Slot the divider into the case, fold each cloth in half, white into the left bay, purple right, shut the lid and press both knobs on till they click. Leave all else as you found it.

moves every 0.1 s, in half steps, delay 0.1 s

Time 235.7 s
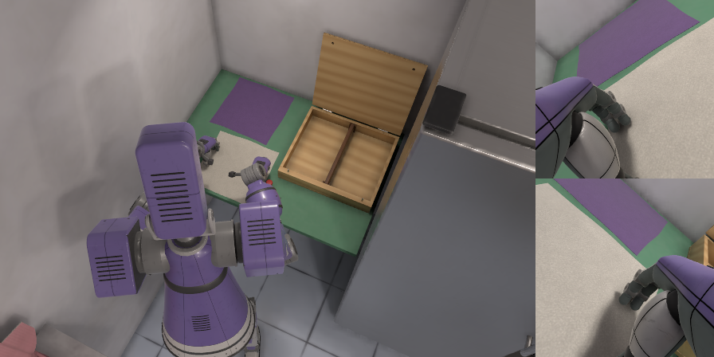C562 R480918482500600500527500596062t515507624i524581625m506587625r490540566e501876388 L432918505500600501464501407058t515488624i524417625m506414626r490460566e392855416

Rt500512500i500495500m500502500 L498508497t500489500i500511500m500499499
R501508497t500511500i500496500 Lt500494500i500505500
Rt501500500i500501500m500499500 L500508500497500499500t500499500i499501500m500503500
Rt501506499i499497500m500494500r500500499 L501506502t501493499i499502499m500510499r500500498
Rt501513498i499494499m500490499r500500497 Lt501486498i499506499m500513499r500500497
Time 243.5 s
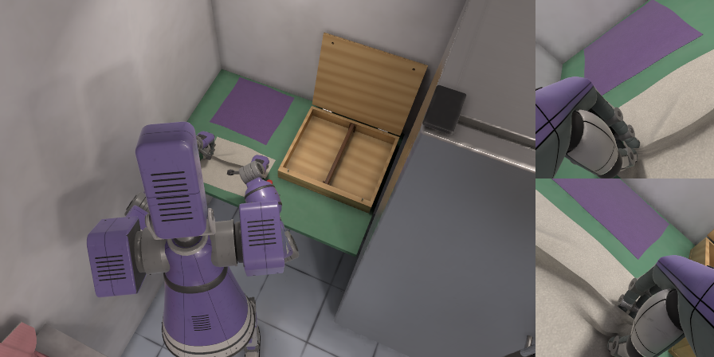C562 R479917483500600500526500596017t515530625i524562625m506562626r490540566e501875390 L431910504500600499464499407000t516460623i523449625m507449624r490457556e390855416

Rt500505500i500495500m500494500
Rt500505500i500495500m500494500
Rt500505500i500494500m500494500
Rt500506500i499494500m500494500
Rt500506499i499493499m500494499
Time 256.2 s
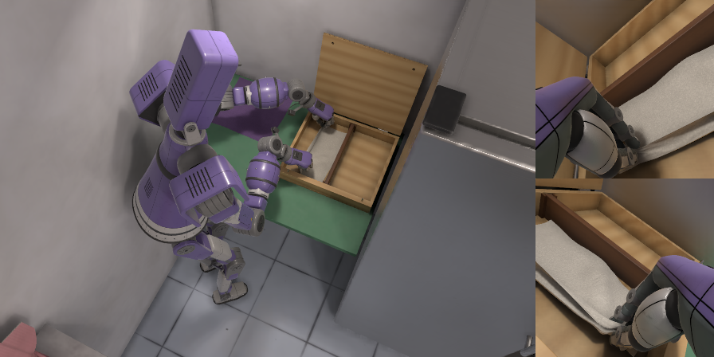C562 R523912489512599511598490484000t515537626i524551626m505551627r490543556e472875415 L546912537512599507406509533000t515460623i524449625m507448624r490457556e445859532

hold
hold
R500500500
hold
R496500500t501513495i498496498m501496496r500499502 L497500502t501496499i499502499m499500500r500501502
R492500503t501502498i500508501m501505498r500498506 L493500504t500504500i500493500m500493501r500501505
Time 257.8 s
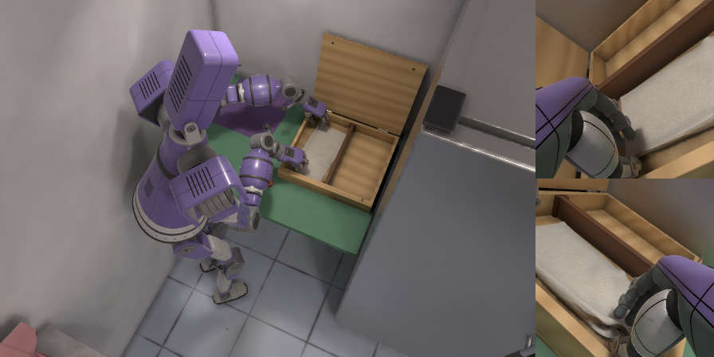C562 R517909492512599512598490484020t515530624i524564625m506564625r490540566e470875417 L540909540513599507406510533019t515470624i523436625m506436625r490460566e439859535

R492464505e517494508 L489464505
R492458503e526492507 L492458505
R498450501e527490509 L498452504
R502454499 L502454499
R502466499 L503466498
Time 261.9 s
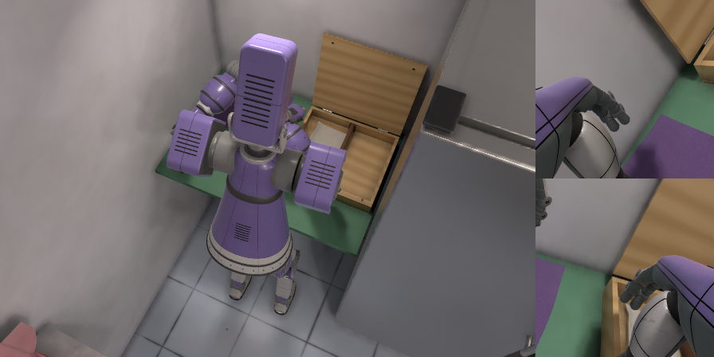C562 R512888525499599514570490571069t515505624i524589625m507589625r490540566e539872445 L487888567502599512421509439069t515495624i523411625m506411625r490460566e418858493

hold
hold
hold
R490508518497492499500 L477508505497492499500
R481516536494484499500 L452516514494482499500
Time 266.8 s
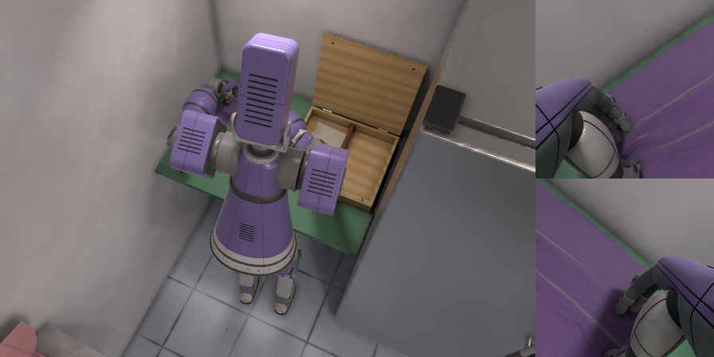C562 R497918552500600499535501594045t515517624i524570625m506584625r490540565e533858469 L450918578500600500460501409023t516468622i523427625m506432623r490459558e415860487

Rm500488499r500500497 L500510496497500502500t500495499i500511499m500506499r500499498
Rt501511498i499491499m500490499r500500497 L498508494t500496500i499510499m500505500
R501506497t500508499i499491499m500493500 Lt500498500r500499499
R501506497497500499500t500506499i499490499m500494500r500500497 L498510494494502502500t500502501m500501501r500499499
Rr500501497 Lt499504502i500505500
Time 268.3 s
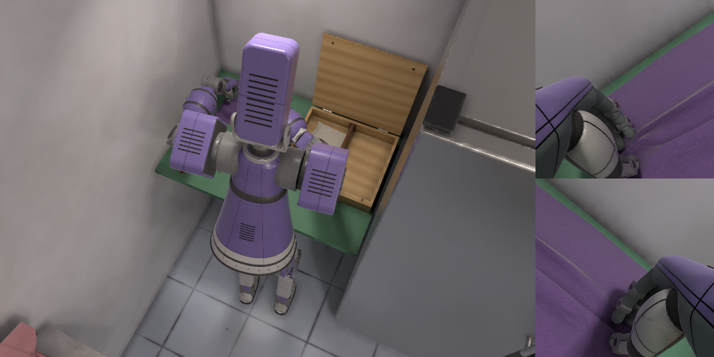C562 R497918552500600498535502594008t516536623i523556625m506563624r490542560e534857469 L450918578500600499459499409010t515464623i524437626m506441624r490459562e415860488

Ri499493498 Lr500500497
Rm500497499r500501497 Lt500496499r500499497
Rt500503500i499495499 Lm499502500r500499497
Rm500498500 Li499503499
Rt500503499i499495499m500498500 Lt500497499i499504499r500499498
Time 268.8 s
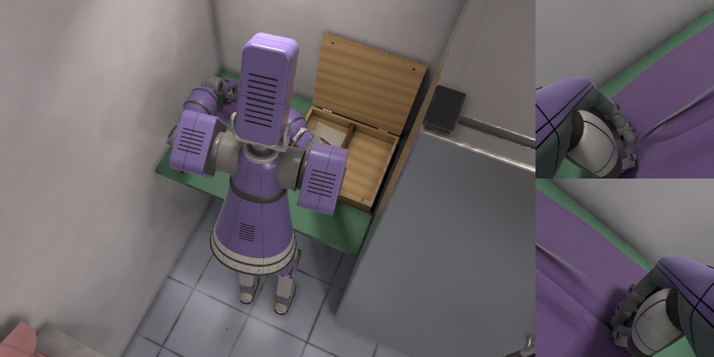C562 R497918552500600498535502594000t516542622i523551625m506559623r490543556e534857470 L450918578499600498459498409001t516459622i523443624m506444623r490458557e415860488

Rt500504498i499494498m500498500 Lm500503499
R502502499t500505499m500498500 L499502498t500496499
R502496499 L499496498
R501488497t501505499m500499500e513492506 L499488498i500504499
R501476497t501506498i499494498m500498500e522486512 L497476499
R501468497e525482513 L496470498
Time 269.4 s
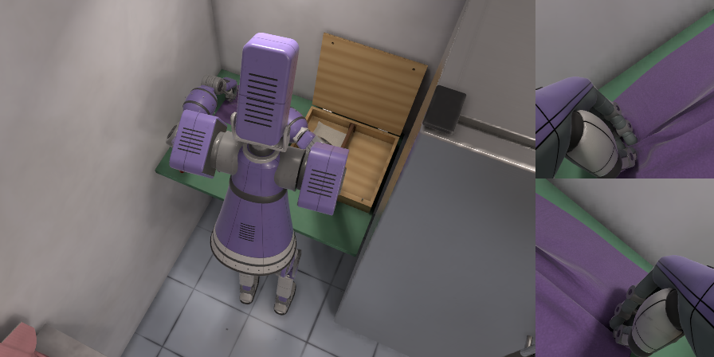C562 R498916552500600498535502594000t515542622i523550625m506556623r490543556e537856471 L450916577499600498459498409000t516459622i523445624m506445623r490457556e414859488

R501474497t500498502i500497500m500500502r500497510e518488510 L496476498m500503499
Rm500499502e508494505 L497488499t500495498
Rt500500502i500501500m500498502
Rt500503501m500496501 Li499503499
R500500500t500503499i499500499m500499499
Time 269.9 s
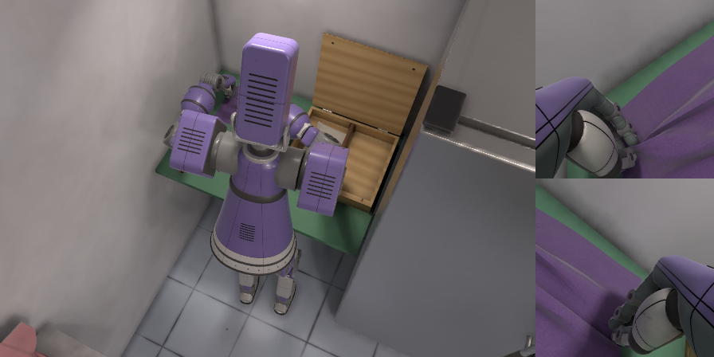C562 R498912551500600497535502594000t515540625i524549625m506554626r490540566e539854472 L450912577499600498459498409000t516459622i523445624m506446623r490457556e412859487

Rt501506498m500498499r500500499
Rt501505498r500500498
Rt501506499r500500497
Rt501504499m500500499
R497502502t501493500i502511502m500510501r500501500
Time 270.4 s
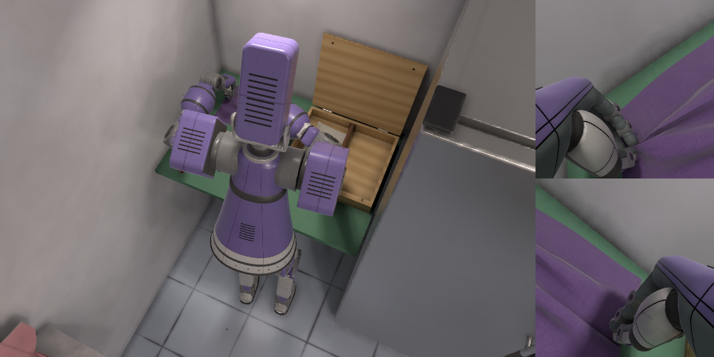C562 R498912551500600497535503594000t514541625i523548625m506552625r490540563e539854472 L450912577499600498459498409000t516459622i523445624m506446623r490457556e412859487

R494502506502500499500t501477500i502527502m500520501r500500502e497490509
R492500510t501470500i501534501m500525501r500500503e499486513
R494500509503500501500i500525498m500522500e498488511
R494500509503502501500t500488499e497490509
R493498507e495490508
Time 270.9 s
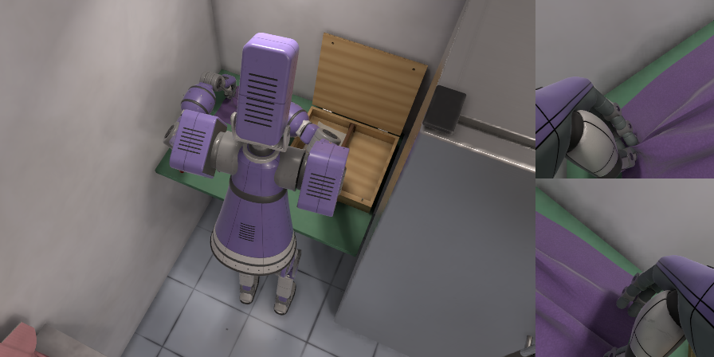C562 R496912553500600499535501594057t515511625i524583626m506582626r490540566e538851475 L450912577499600498459498409000t516459622i523445624m506446623r490457556e412859488

Re496494505
Ri499501499
hold
hold
hold
hold
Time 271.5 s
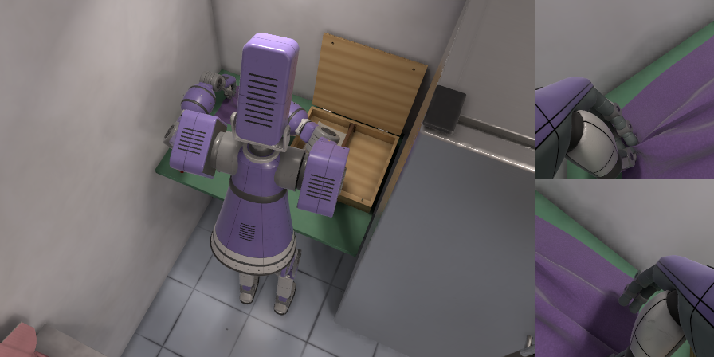C562 R496912554500600500535500594060t515509624i523584625m506584626r490540566e538850475 L450912577499600498459498409000t516459622i523445624m506446623r490457556e412859488

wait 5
R500502500
R500504500
R500508500e502494503
R500510500e504492507
R501508502e503492505
R500506500e501496502
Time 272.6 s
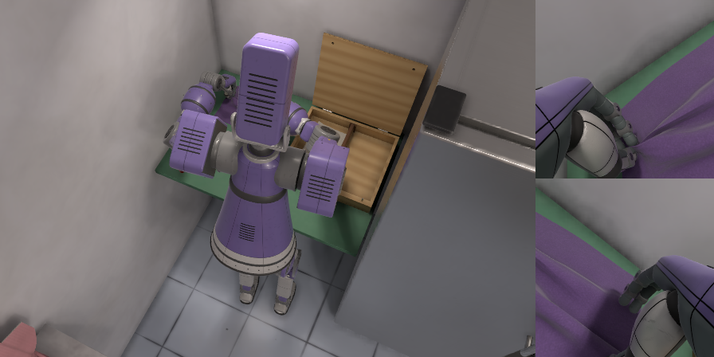C562 R496914554500600500535500594060t515509624i523584625m506584626r490540566e538850476 L450913577499600498459498409000t516459622i523445624m506446623r490457556e412859487

hold
hold
hold
R500504500
R500518500502500499500
R500528500
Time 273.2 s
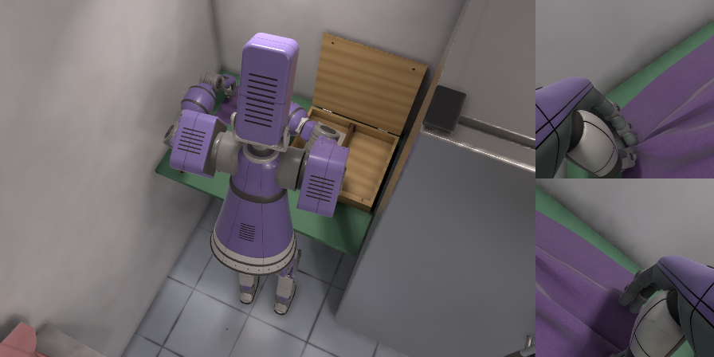C562 R496915554500600500535500594060t515509624i523584625m506584626r490540566e537849476 L450912577499600498459498409000t516459622i523445624m506446623r490457556e412859487

R500522500
R500512500
R500508500
R500510500
Rm500501500
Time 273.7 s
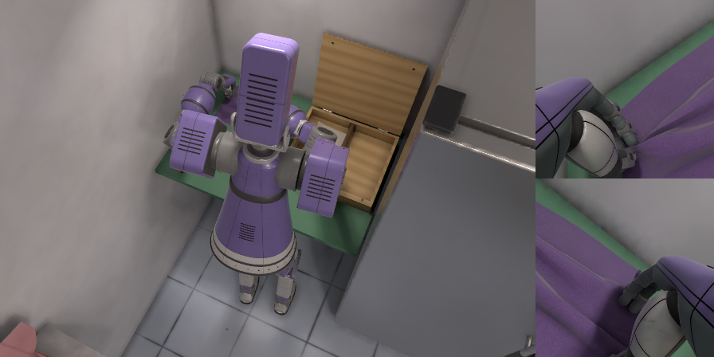C562 R496918554501600501535499594060t515509624i523584625m506583625r490540566e535850476 L450912577499600498459498409000t516459622i523445624m506446623r490457556e413859488

R499508498
Rm501502500
R501506497
Rt501501501
Rm501502501
R500506500
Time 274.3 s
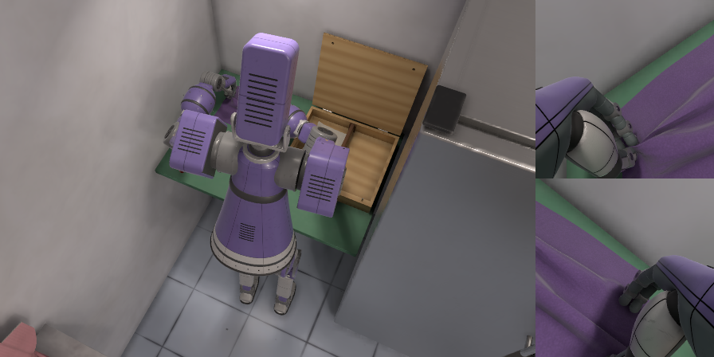C562 R496918554500600500535500594060t515510625i523584625m507584625r490540566e536850476 L450912577499600498459498409000t516459622i523445624m506446623r490457556e412859487

Rt501500500
hold
Rt502500500
Rt501503500i500495501m500497501
Rt501509500i500490500m500491500
R500508500498498501500t500511500i500488500m500488500
Rt500511500i500495500m500498500
R501508497t500497499i500496500m500502499
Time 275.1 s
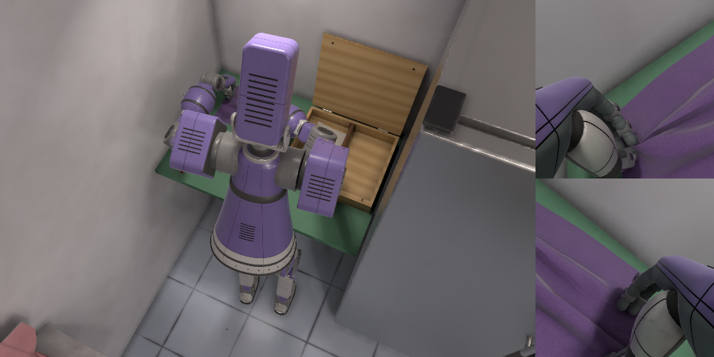C562 R496918554500600500535500594050t515513625i523575625m506580626r490540566e536850476 L450912577499600498459498409000t516459622i523445624m506446623r490457556e412859487

Rt501503499m500496499 L500500500
R501506497498502501500t501509499i500495499m500492499r500500498
R501506497t501517498i499492499m500489499r500500497
Rt501516497i499490498m500491498r500500497
R501508497496500500500t501512497i499489498m500492498r500500497
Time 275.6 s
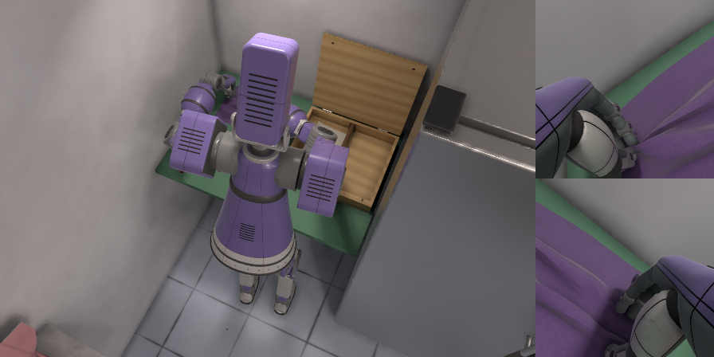C562 R496918554500600500535500594029t516527623i523571625m506571624r490540564e536850476 L450912577499600498459498409000t516459622i523445624m506446623r490457556e412859487

Rt501508498i499490498m500494499r500500497
Ri500491499m500496500r500500497
R500508496t500502500r500501497
Rt499498501i500495500m500499501r500501497
Rt499496502i500496500m500500501r500501497
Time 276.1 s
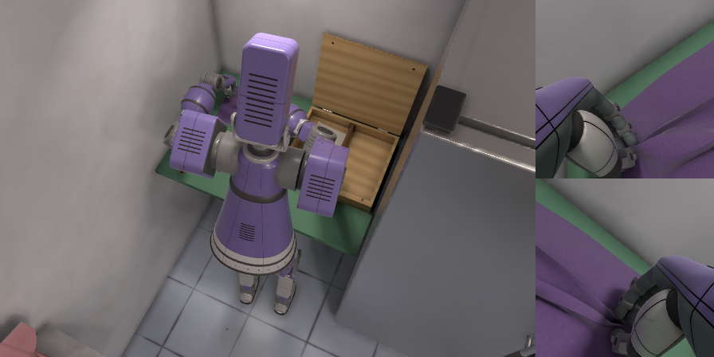C562 R496918555499600499535501594013t517536621i523563624m506564623r490541559e535850476 L450912577499600498459498409000t516459622i523445624m506446623r490457556e412859487

Rt499495502i500497500m500501501r500501498
Rr500501500
Rt500497501i500497500m500500501r500500502
Rm500500501r500499503
Rt500501500i500496500m500499500r500499504
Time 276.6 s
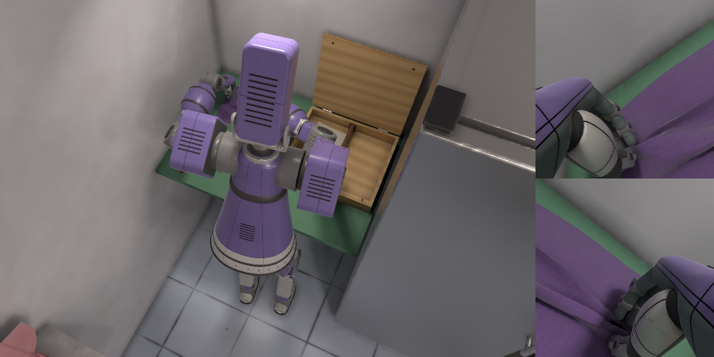C562 R496918555500600499535501594018t515530623i523562625m506564625r490542558e535850476 L450912577499600498459498409000t516459622i523445624m506446623r490457556e412859487

R500506496t500506499i499494499m500497499r500500502
R500502496t501510497i499492498m500495498r500501499e505494504
Rt501509498m500495499r500501497
Ri499493498
Rt500504499m500497500r500501497
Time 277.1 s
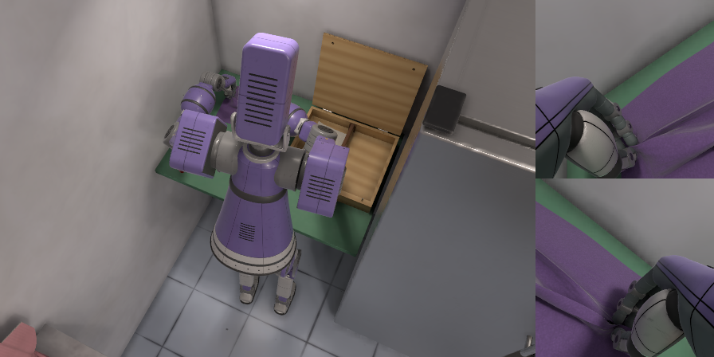C562 R496918554499600498535502594003t516540621i523555624m506559623r490542558e536849477 L450912577499600498459498409000t516459622i523445624m506446623r490457556e412859487

Ri500496499
Rt500503500m500498500
Ri500496500m500498500
Rt500504499i499496499
Rt500505499i499495499m500497500
hold
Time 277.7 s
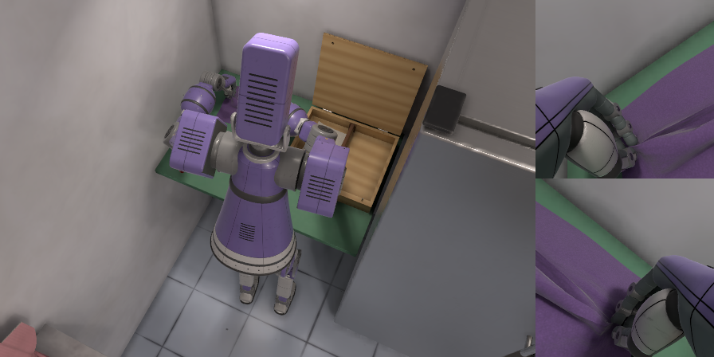C562 R496918554499600498535502594000t516540622i523554625m506555624r490543556e536849477 L450912577499600498459498409000t516459622i523445624m506446623r490457556e412859487

R500500500i499494498
R501492497t500506498m499497499
R500482496i499493498e517490508
R498472494t501507498e523480514
R500470493m500498499e523476514
Re515484509
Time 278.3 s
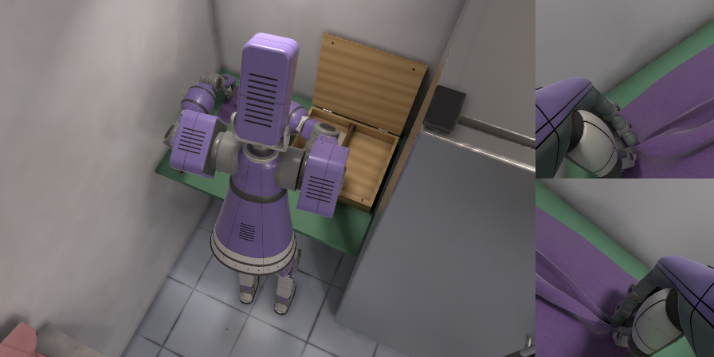C562 R496915553499600498535502594000t515540622i523552625m506553624r490543556e539847478 L450912577499600498459497409000t516459622i523445624m506446623r490457556e412859487

Rm500497499
R500502500
hold
Ri498493498
hold
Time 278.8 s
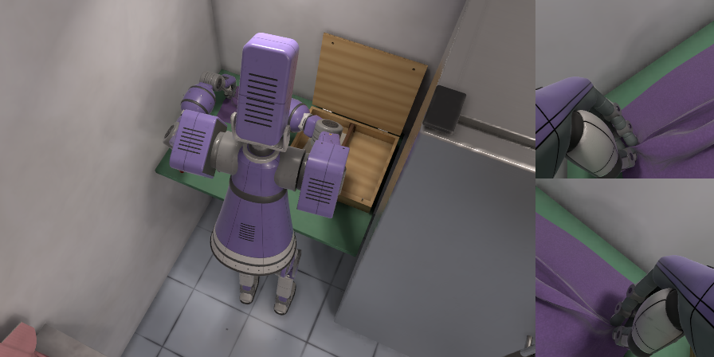C562 R496912553499600498535502594000t515541623i524552625m506553624r490543556e541845479 L450912577499600498459498409000t516459622i523445624m506446623r490457556e412859487

R500484500500498500500t501508497 L500484500501500502500
R502456499501496502500t501509497m500497499 L502456499
R503426498502496503500 L503426501504498502500
R504408495502496503500 L504408500507498503500
R502400492502496503500e538464511 L505398497508498505500
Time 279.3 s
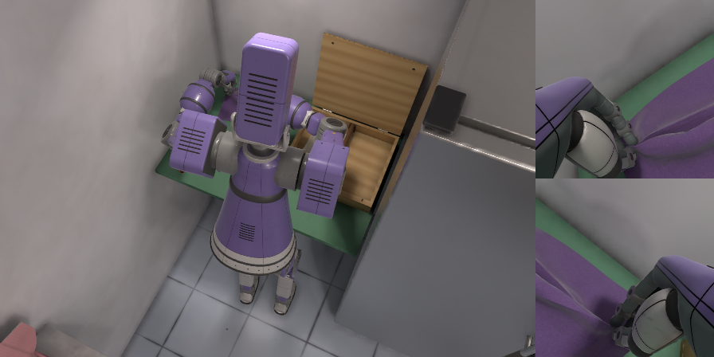C562 R496904553498600499533501594000t515540623i523552625m506553624r490543556e545843480 L450904577498600499460499408000t516459622i523445624m506446623r490457556e410858488

R501392490502496503500e538460514 L504392495506498506500
R497394481502498503500e531464511 L503394491506502506500
R493398467503502505500e529470508 L504400483507506507500
R488410455504504507500 L503410479511510510500
R485432448503506508500 L504432476509512511500
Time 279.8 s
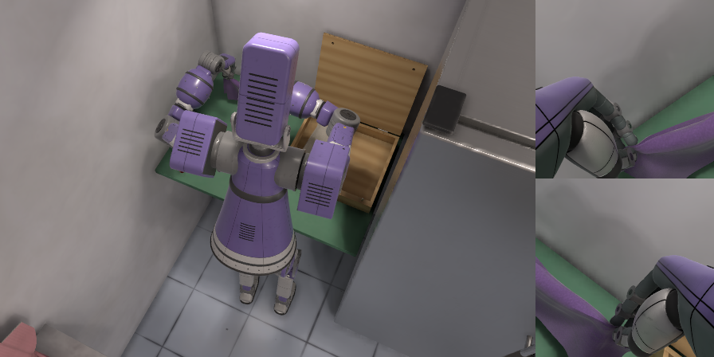C562 R495874547494600503532499595000t515540623i523552625m506553624r490543556e555833483 L451874575492599508458504409000t516459622i523445624m506446623r490457555e404851491

R486452452502508506500 L504452476508510509500
R487466458500508504500 L503466482504510507500
R489482472 L501482487503508505500
R494494487
L502500499500500500500
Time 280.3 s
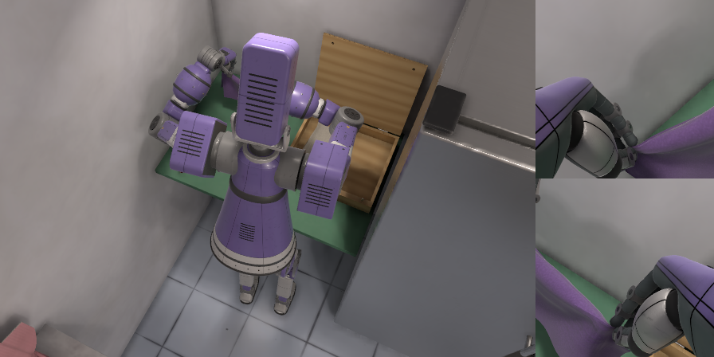C562 R492864537490599505537499593000t515540623i523552625m506553624r490543556e556833482 L451864570487598515450506413000t516459622i523445624m506446623r490457555e401849491

hold
L500500500
hold
hold
hold
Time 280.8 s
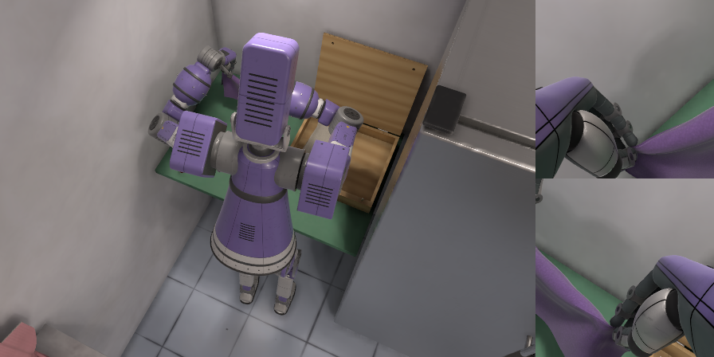C562 R492865537490599505537499593000t515540623i523552625m506553624r490543556e556833482 L451864570487598514451506413000t516459622i523445624m506446623r490457555e401849491

hold
hold
hold
hold
hold
